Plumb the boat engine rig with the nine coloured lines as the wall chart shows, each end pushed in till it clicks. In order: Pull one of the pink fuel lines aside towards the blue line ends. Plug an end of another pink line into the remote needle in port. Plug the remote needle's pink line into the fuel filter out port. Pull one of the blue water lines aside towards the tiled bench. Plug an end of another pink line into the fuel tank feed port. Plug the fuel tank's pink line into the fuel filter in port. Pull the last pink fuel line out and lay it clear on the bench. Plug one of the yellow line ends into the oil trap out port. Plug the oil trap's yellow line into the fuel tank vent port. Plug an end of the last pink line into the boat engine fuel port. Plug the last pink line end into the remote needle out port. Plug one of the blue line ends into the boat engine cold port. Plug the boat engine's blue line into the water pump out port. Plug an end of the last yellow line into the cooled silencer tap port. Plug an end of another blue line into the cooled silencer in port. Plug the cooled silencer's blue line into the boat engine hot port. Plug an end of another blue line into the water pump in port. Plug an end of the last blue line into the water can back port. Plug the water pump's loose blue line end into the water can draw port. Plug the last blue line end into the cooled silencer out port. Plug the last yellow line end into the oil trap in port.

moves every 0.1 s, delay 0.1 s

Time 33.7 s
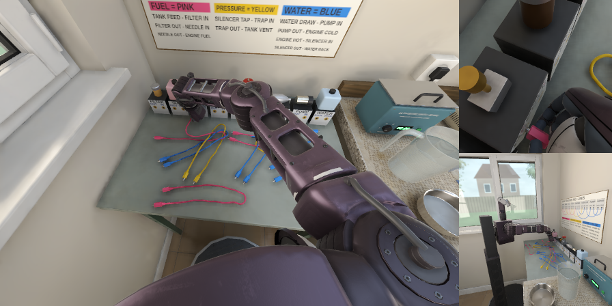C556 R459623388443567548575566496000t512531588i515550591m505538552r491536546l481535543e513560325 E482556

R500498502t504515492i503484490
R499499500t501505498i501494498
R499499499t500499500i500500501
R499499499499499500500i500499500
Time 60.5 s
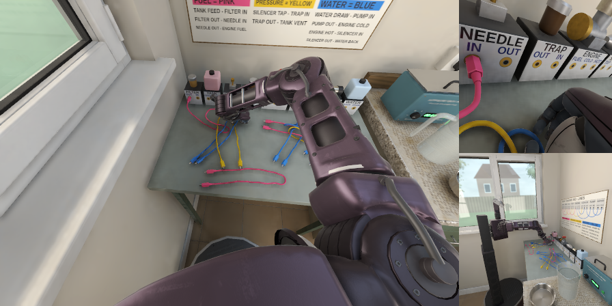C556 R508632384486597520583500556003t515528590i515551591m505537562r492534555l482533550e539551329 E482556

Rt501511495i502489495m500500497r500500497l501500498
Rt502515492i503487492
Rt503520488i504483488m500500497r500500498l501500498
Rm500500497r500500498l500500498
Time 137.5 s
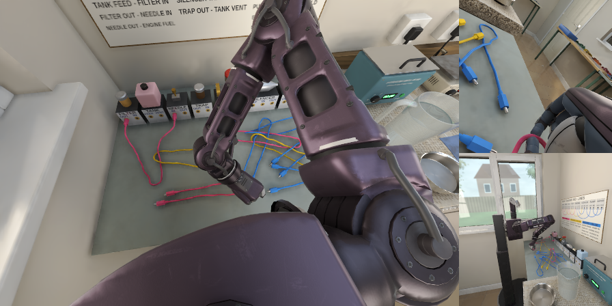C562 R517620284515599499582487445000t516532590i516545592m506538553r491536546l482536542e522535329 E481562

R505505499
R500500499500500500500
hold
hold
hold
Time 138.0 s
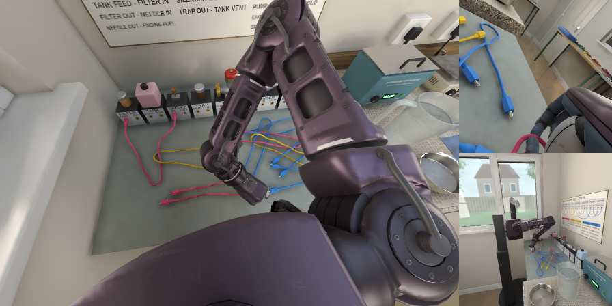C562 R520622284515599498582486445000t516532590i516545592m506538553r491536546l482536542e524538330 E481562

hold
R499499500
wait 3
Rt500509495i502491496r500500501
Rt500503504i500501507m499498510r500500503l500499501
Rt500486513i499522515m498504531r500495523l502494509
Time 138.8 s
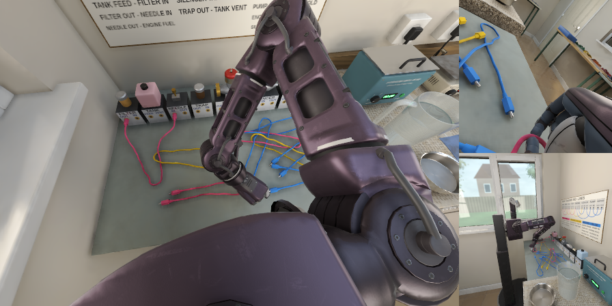C562 R520622284515599498582486445000t515531591i516545592m506537553r491536547l482535542e524538330 E481562

Rt500466513i500537513m497533549r498515549l502498532
Rt497462507i502537503m495553539r497548550l498523546
Rt498475500i503521497m498545518r497553530l490555533
Rt498488497i502509497m503519502r500535506l493550511
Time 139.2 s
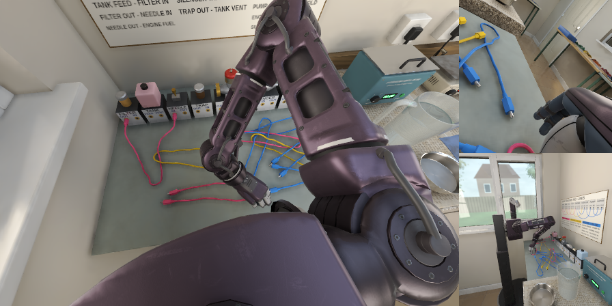C562 R520622284515599498582486445075t513495605i516583606m501581606r488573604l478556592e524538330 E481562

Rm502508499r501513499l498531494
Rt500497499m501505500r501509499
R499493499i501504499r500506499l501505498
R499481499
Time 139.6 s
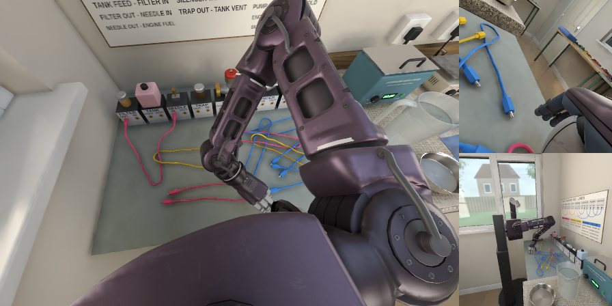C562 R520622284515599498582486445081t513490603i517586605m503589605r489589603l476587586e524537330 E481562

R500470499l500501500
R500466499
R500471499
R499485499
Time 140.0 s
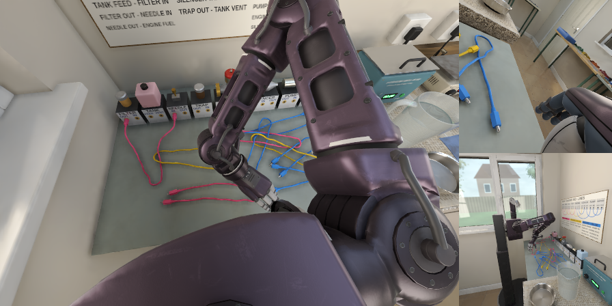C562 R520610284515599498582487445081t513490603i518589604m503590605r489590602l476587586e528527329 E481562

hold
R499500499
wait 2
Rm500498500
Ri498500500m500484499r500491501l500499501
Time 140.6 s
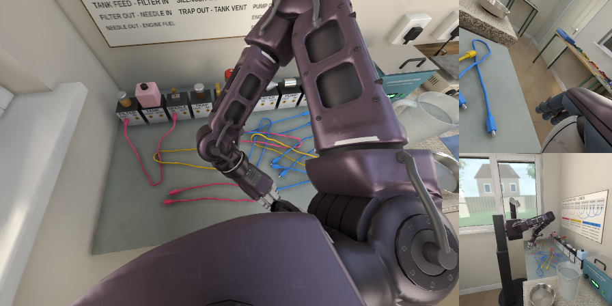C562 R520609284515599498582486445081t513490603i518589604m503589605r489590602l476587586e529527329 E481562

Ri496500499m501460486r500465496l501481506
Ri496500499m502453466r502447473l505455497
Ri497501499m502468461r502458457l506449473
Rr502481464l504469462
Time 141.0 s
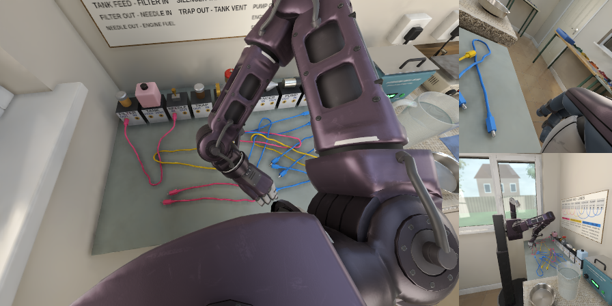C562 R520609284515599498582486445060t513490603i514586605m505539574r491536576l481541582e529527329 E481562

Ri499503499l501491470
Rm500499496l500501486
Rr500500498
Rm500500499r500501496 B497499500
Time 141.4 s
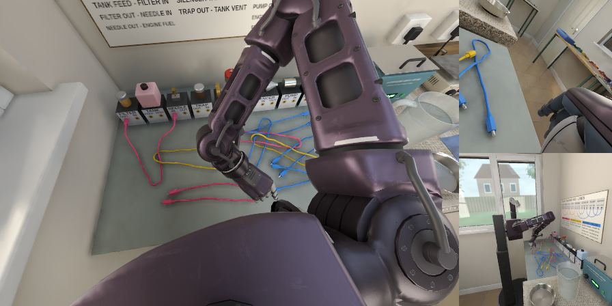C562 R520609284515599498582486445060t513490603i513588604m505536563r491533559l482532551e529527329 E481562

B489495500
Rr500500498 B477490501
Rr500500499 B465484501
B455480501
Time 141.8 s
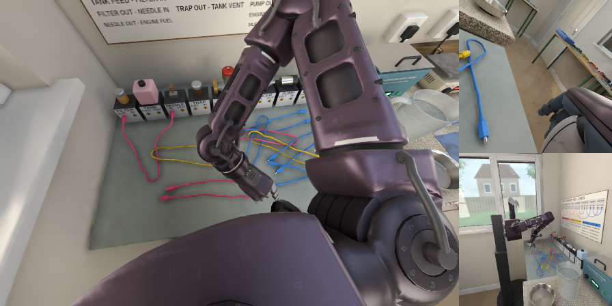C562 R520609283516599498582486445060t513490603i513589604m505537562r492534556l482533550e530526327 E481562

B448477501
B443474501
B442474502
B445475502
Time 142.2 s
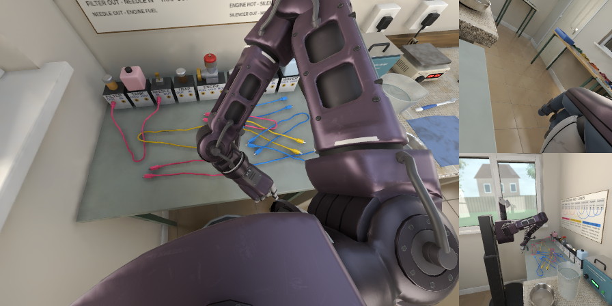C562 R520609283515599498582486445060t513490603i513589604m505537562r491534555l482533550e526527331 E481562

B450478501
B459482501
B470487501
B482491500
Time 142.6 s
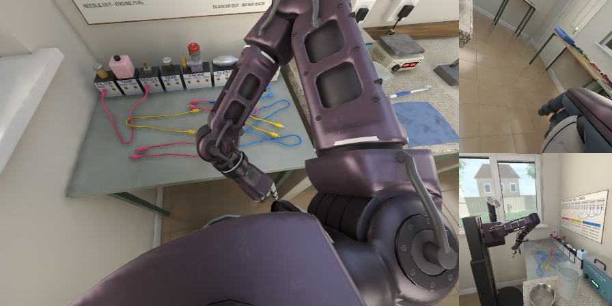C562 R519608284515599499582487445060t513490603i513589604m505537562r491534555l482533550e527527330 E481562

B493496500
R498500502
hold
hold
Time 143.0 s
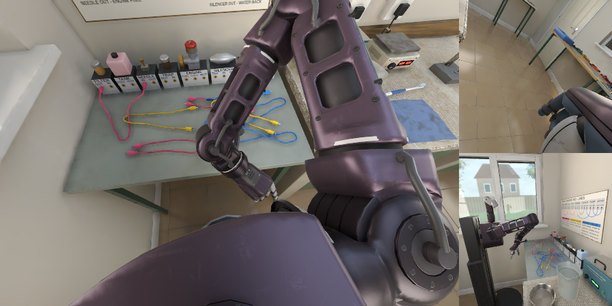C562 R520608283515599498582486445060t513490603i513589604m505537562r491534555l482533550e529527328 E481562

hold
hold
hold
hold
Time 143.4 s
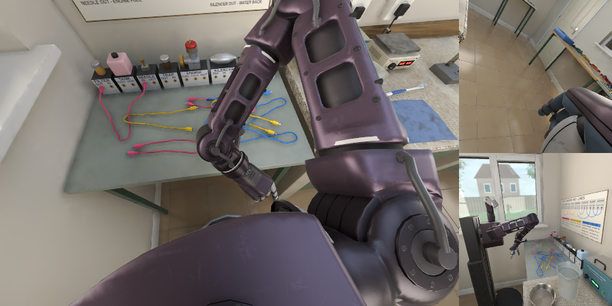C562 R520608284515599498582486445060t513490603i513589604m505537562r491534555l482533550e528527329 E481562

R482502507502487500500t500506501i500494501
R465504514504475500500t500512498i500488496
R454504517505468499500t500515491i500488493e433491480
R454504518505467500500t500514487i500488487e443494479
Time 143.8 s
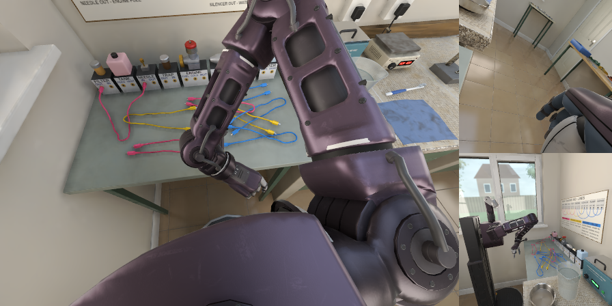C562 R509610288515599506594488469042t513502601i513576601m505537562r491534555l482533550e513526325 E481562

R456504519505467501500t500510490i501490491e452496478
R458504519505467502500t500511495i501490495e458494476
R457503519505467503500t501510498i501491498e460489472
R457502518505467503500t501512499i501488499e467489473
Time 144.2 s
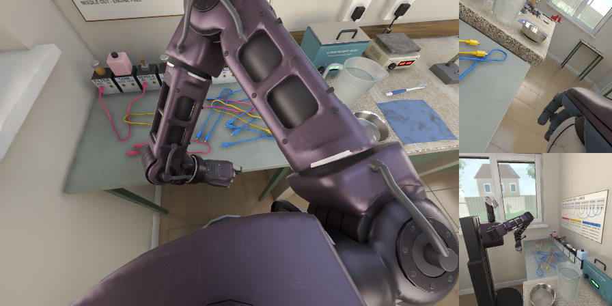C562 R491611297508598518599490513021t514516591i514563592m505537562r491534555l482533550e495523315 E481562

R457501519504467503500i501488500e475491477
R458501520504467504500i501495500e482493482
R458500520503468504500t500503500i500496500e489496488
R457499520503467505500t500499500i500497499e495499495
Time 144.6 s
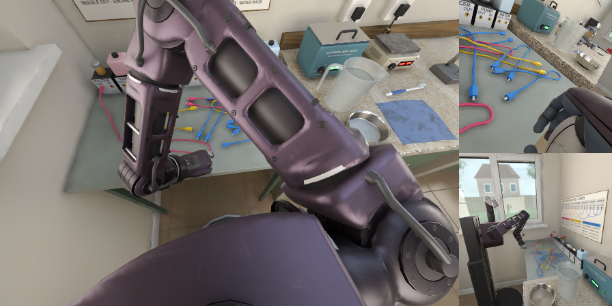C562 R474612305494597523584492554007t514525591i515553592m505537562r491534555l482533550e487520308 E481562

R457499521503467505500t500503497i502489495m500500498r500500498l500500498e502503503
R458500521502467505500t500502500i500499500m500500501r501500500l501500500e507507510
R459502521501468506500t500502499i500499500m500500501r500500501e513511516
R459504521501468506500t501510496i501494497m500500499r500500499l500500499e517517521
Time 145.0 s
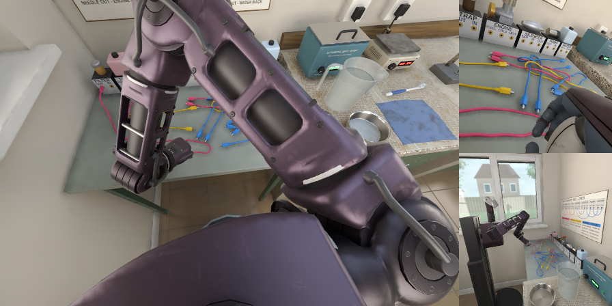C562 R456612313478596519552495585003t514527590i515548590m505536562r492534555l482533550e489523310 E481562

R461506520500470506500t500501501i499503502m499500500r499500500l499500500e520522523
R464507519500472505500i499505502m500500501l500500501e523525524
R467508517499475505500m500500501r500500501l500500501e523527522
R469508517499476504500e523529520
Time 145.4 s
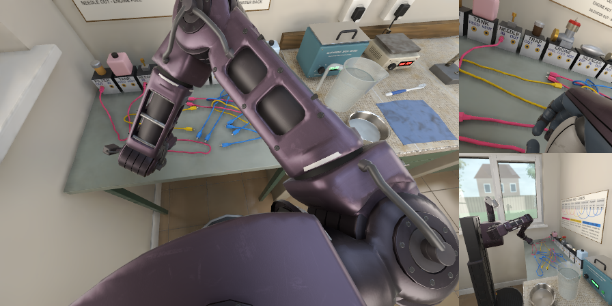C562 R441615320467594508516497599002t514528590i515550591m505536563r491534555l482533550e496532319 E481562

R469508517499476504500e523531518
R469509517499476504500e522531515
R469509517498476505500e520531512
R471508516497478504500
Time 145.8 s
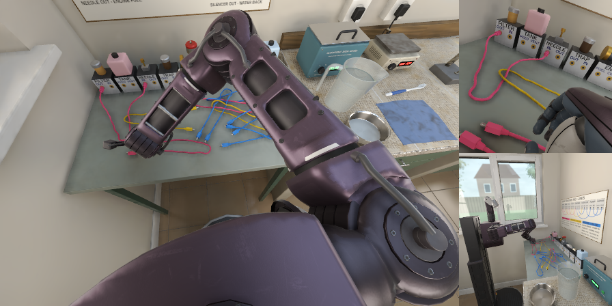C562 R428618326462592495483499599003t514528591i515551591m505536563r492534555l482533550e503544324 E481562

R481505511498485503500
hold
hold
hold
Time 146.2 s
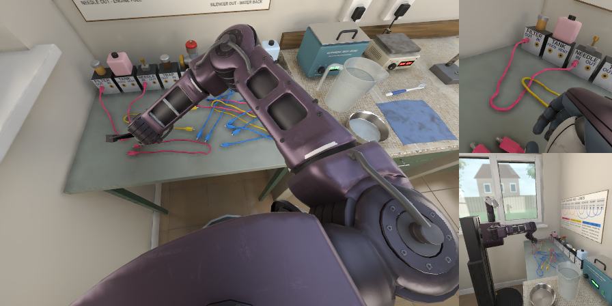C562 R423619329461591488470500595003t514528591i515551591m505536563r492534555l482533550e504546325 E481562

hold
hold
R493509497500501500500t500499500i500501500
R487518496e495531496
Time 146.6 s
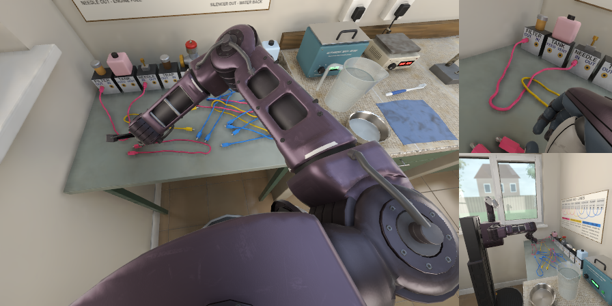C562 R422620329461591488471500596004t514528591i515551591m505536563r492534555l482533550e503547324 E481562

R486522495500501500500e495539495
R492520498500502500500e498536495
R496516498e500525496
R499513498e501519497
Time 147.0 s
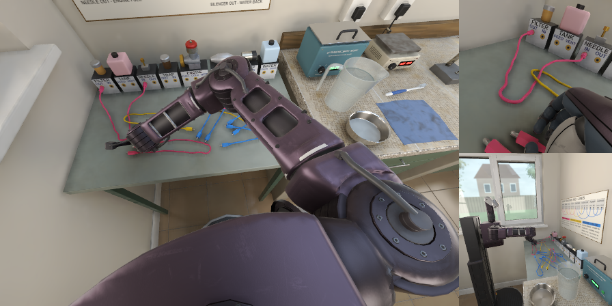C562 R418628327461591489472500596005t514527591i515552591m505536562r492534555l482533550e503561322 E481562

R500508499
R500504499
Ri500499500
hold
hold
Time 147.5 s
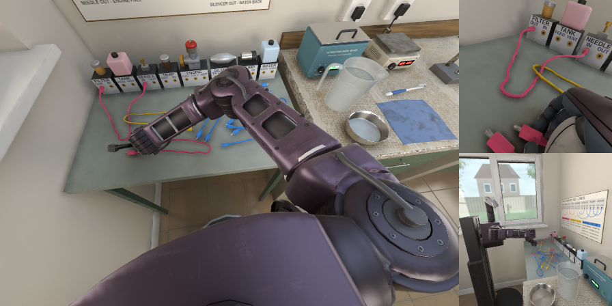C562 R418630328461591488472500596005t515527590i515552592m505536562r492534555l482533550e503563322 E481562

Rt500508497i501492497m500500499r500500499l501500499
Rt502517491i503485491m500500497r500500498l501500498
Rt503523486i505480486r500500497
Ri504482488m500500497l501500498
Rm500500497r500500498l501500498
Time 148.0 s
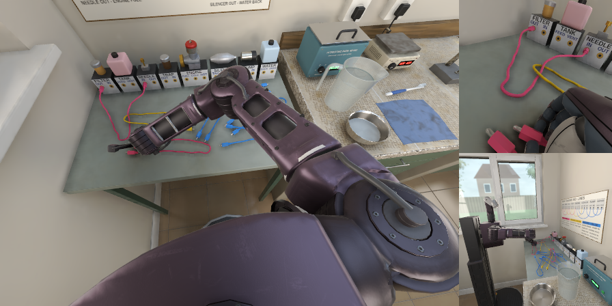C562 R418630327461591488472500596001t515529589i515549590m505536560r492533553l482533548e503563323 E481562

Rr500500498
Rm500500497r500500498l500500498
Ri504481488r500500498l500500498
hold
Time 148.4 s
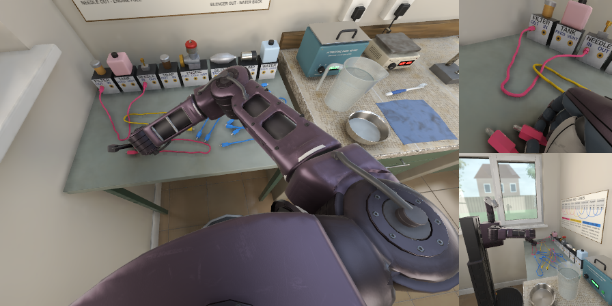C562 R418630327461591488472500596001t515530589i515549590m505536556r492533551l482533546e503563322 E481562

Rt503522486i504481487m500500498r500500498l500500498
hold
hold
R499500501m500501499r500501499l500501499
R499496501
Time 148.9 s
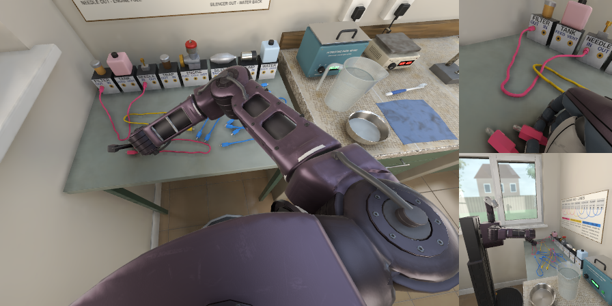C562 R418630327461591488472500596001t515530590i516549591m505537554r492533549l482533544e503563322 E481562

R499489500
R500482499
R500475499t502518489i503484490m500501499r499501499l500501499
R500470499t502514493i502488493
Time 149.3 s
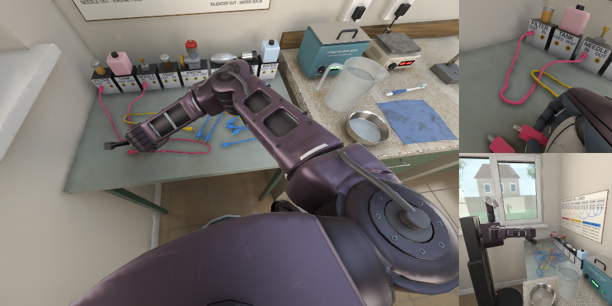C562 R418624327461591489472500596001t515530590i516549591m505538553r492534548l482534543e504559323 E481562

R500474499t501511495i501490495
R500486499r500501499l500501500
hold
hold
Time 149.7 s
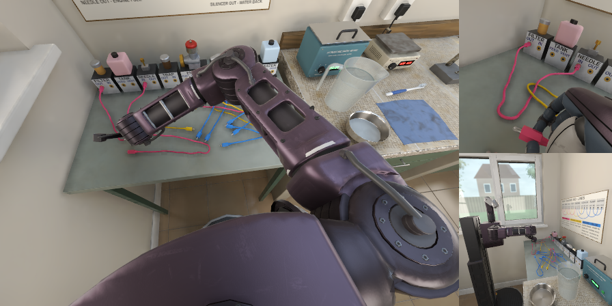C562 R418617327461591489472500596002t514529591i515549591m505538552r491535547l481535542e504554324 E481562

R502496483
R504492467
R505489457
R506489457t503514492i503489494r500501500e494501497
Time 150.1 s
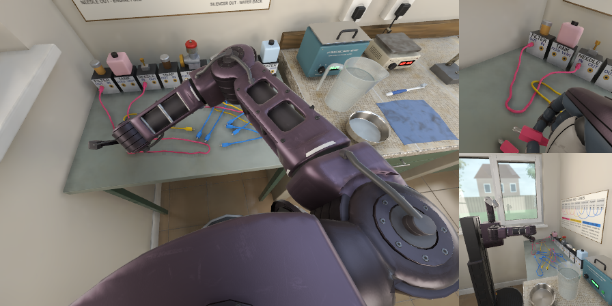C562 R420614317461591489472500596002t514529591i515549591m505538552r491536547l481536542e503553324 E481562

R506489458t503516490i503487492e495513496
R505490461t503518489i501485491e494521494
R503494474t505519488i499483489e497517496
R501497489t506521486i502481487
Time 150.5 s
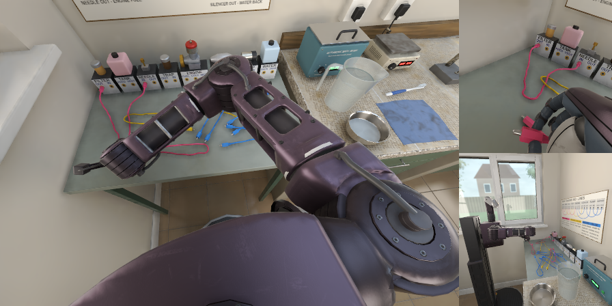C562 R422611303461591489472500596001t512530590i516550591m505538552r492536547l481536543e501559322 E481562

Rt506517490i503484490
Rt505512494i502489494r500500499
Rt504510495i502491495
hold
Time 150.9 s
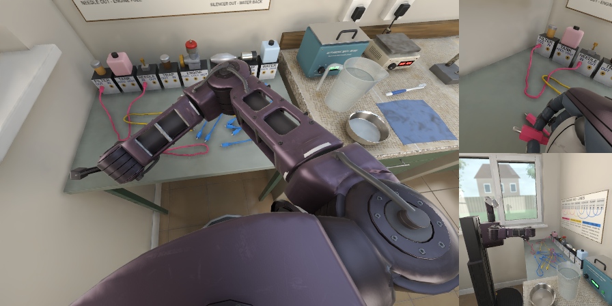C562 R422611303461591489472500596002t514530590i518550591m505538552r492536546l481536542e501559322 E481562

Ri499490495
R500501500
hold
hold
